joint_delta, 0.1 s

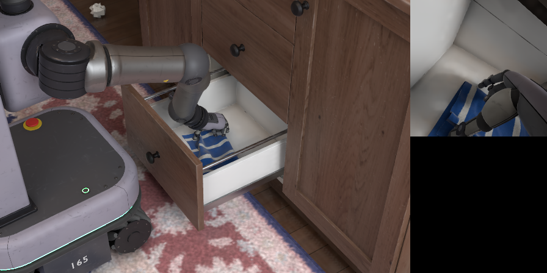R joints 78 11 34 79 -163 -44 157, 515 -30 116, 12 24 -96, 95 -31 4, 59, tips 14 -12 103, 13 82 105, 5 37 63, -9 34 56. Torso joints 229. Camera -325 -1224 1402, 42 62 -66, 82 -58 -2

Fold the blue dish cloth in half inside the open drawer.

R496500500507493488505499t497501500i500500500m500500500r500500500
